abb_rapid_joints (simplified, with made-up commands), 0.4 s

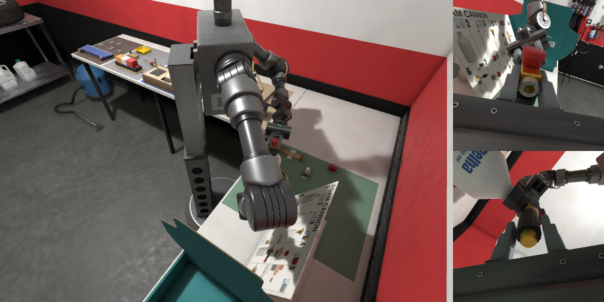R joints 26 80 -118 119 42 46 -113, 216 -283 222, 40 92 2, -74 31 59, 38. L joints 53 6 -109 96 3 18 -132, 245 -214 221, -40 -92 -1, -92 40 0, 26. Torso joints 920. Base. Camera -10 -865 907, 5 68 -73, 100 -9 -1
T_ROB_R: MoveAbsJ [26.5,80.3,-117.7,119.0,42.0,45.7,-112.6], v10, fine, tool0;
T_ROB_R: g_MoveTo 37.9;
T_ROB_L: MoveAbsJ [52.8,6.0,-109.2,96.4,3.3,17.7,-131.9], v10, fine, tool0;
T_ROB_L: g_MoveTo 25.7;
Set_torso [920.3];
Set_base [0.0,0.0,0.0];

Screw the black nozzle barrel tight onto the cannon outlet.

T_ROB_R: MoveAbsJ [26.1,80.3,-117.5,118.8,42.0,45.9,-132.1], v10, fine, tool0;
T_ROB_R: g_MoveTo 25.9;
T_ROB_L: MoveAbsJ [52.7,6.0,-109.2,96.4,3.4,17.8,-132.0], v10, fine, tool0;
T_ROB_L: g_MoveTo 0.0;
